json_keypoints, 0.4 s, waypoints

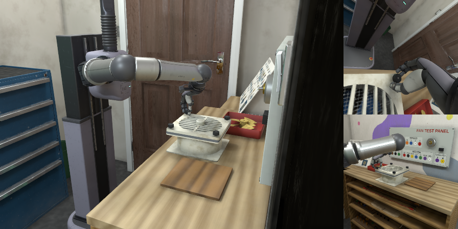R 431 -22 108, 0 0 -100, -70 71 0, 27, tips 13 20 104, 20 59 106, 5 59 106, -8 33 55. Base. Camera 778 -1035 463, -36 87 -33, 92 38 0
{"arm": {"points": [430.7, -21.9, 227.7, 447.4, -38.6, 107.7, 414.6, -5.0, 107.7], "thumb": [13.0, 19.5, 104.4], "index": [19.7, 59.0, 105.8], "middle": [5.0, 59.2, 105.6], "ring": [-8.1, 33.4, 55.2]}, "base": [0.0, 0.0, 0.000]}

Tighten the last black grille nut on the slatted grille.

{"arm": {"points": [430.6, -21.6, 227.2, 453.8, -24.0, 107.2, 407.2, -17.7, 107.3], "thumb": [13.0, 19.7, 104.4], "index": [20.6, 59.4, 105.8], "middle": [5.0, 59.3, 105.6], "ring": [-8.1, 33.4, 55.3]}, "base": [0.1, 0.2, 0.000]}
